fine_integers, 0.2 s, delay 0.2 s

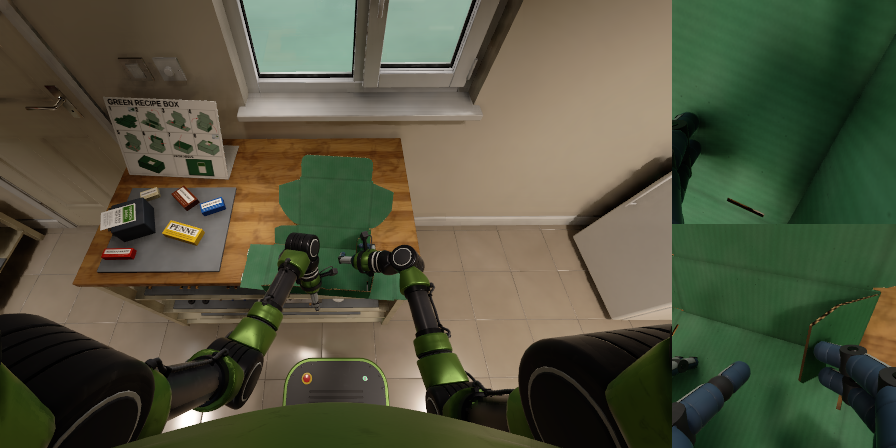R 495 -58 899, 57 28 -77, 33 -94 -10, 52, tips 0 -36 145, 12 32 146, -12 35 147. L 408 77 824, 16 0 -99, -97 -21 -16, 126, tips 0 75 145, 12 -74 147, -12 -74 147. Base. Head 0 60. Camera 96 -1 1772, 50 0 -87, 0 -100 0
49535,-5834,89935,-27464,-4153,-9555,5170,0,-3560,14534,1152,3162,14637,-1152,3479,14679,40838,7683,82404,-23540,19100,-1852,12610,0,7514,14498,1152,-7389,14689,-1151,-7401,14652,0,0,0,-12,10456

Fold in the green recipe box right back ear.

50597,-11411,89584,-27676,-5821,-9326,5171,0,-3599,14579,1151,3262,14637,-1152,3443,14674,40476,7774,81458,-23905,19393,-1247,11681,0,7499,14569,1151,-6672,14972,-1151,-5720,15238,4,-10,-1,-29,10457
